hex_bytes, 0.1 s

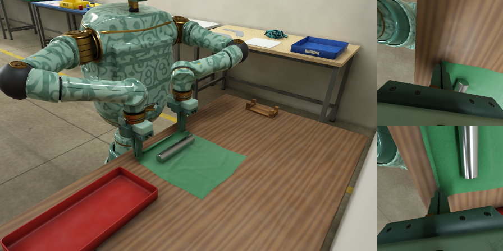R -153 546 777, 1 100 -1, 77 -1 -63, 2. L -13 547 947, 0 100 -1, 77 0 -64, 2. Base. Camera 571, 1 50 87, 100 -2 0

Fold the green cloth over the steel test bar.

80086377A8367F97FFFFF7FD86277A8377FF800FFF800800800
